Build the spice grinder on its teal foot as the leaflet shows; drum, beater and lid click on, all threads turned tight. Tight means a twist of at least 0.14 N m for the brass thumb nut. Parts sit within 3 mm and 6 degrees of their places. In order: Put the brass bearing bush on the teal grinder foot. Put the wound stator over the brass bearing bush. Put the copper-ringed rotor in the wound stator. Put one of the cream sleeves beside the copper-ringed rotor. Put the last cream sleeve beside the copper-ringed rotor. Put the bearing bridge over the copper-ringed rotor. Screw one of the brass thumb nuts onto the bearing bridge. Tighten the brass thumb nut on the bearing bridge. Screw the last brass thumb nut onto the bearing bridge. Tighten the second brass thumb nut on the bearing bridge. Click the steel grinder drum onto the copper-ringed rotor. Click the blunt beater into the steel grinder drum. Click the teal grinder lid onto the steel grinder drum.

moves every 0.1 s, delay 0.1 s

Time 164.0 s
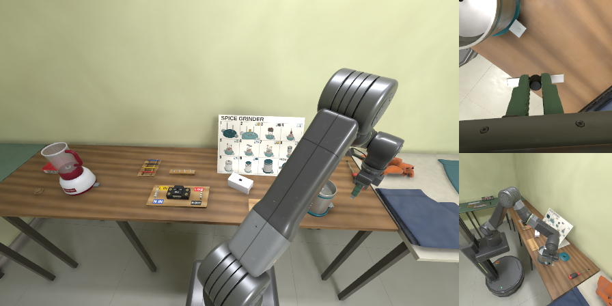C539 R624650372500600500576500565014e558537336

R459489507500531500500
R457497507500533500500
R458499507500532500500
R466502506500527500500
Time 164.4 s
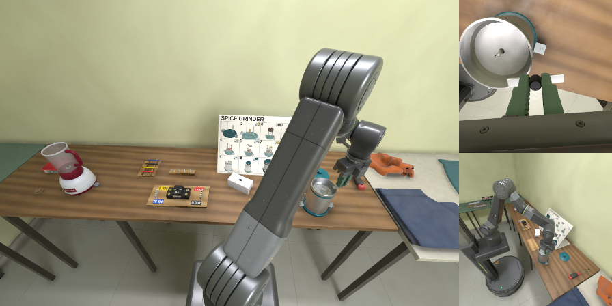C539 R607644375500600500596500527014e546529334

R475506504500521500500
R485509502500512501500
R493511500
R497507499
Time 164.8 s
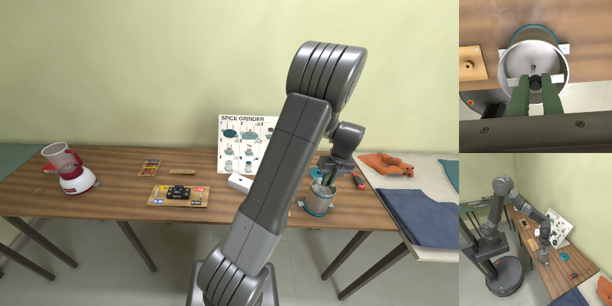C539 R596646378500600500600500496014e541527335

hold
R499499499
hold
hold
R499503500501501499500
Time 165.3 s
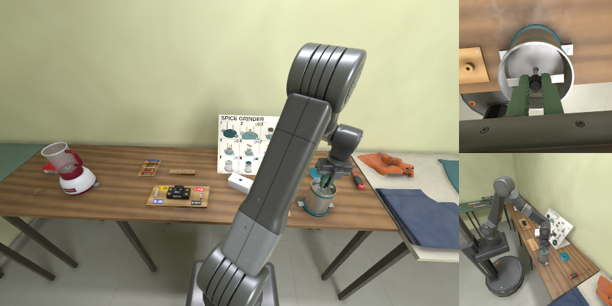C539 R595649378499600500600501495014e541528335

R499506500
R499507500
R499506499
R499506499
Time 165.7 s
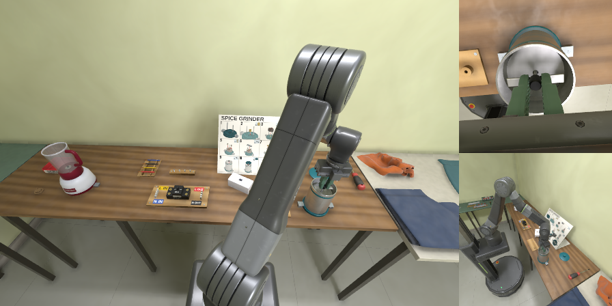C539 R595651378500600500600500495014e542528336

R499506499
R499510499
R499511499
R498512499
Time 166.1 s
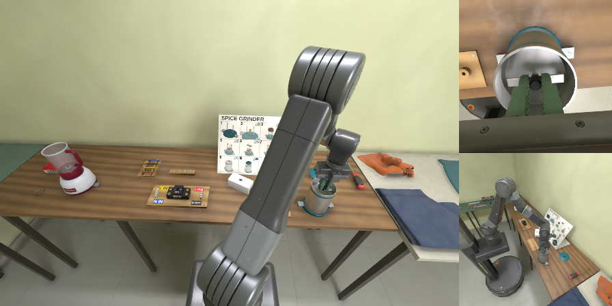C539 R596653378500600501600500495014e543529337

R498514499
R499514500
R499515499
R499516499
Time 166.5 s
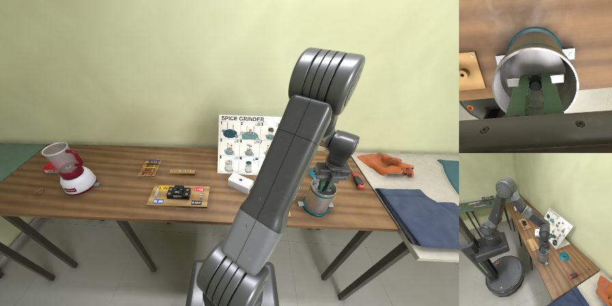C539 R596654378501600501600499495014e544530339

hold
hold
R498508499
R498501499500501501510
R499499499
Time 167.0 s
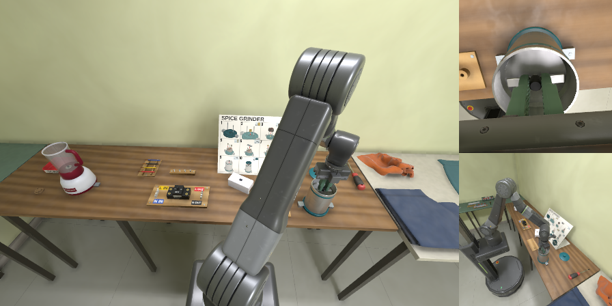C539 R596654378501600501600500495014e543530338

R499499499500500500500
hold
R499498499
R499494499
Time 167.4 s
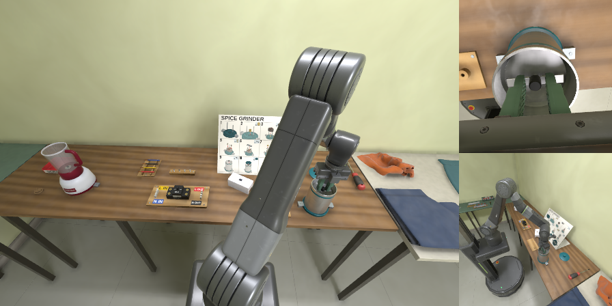C539 R595654378500600501600500494024e543530338

R499489500500500500515
R501480505500499500500
R505475513500498500500
R512482527500495500500
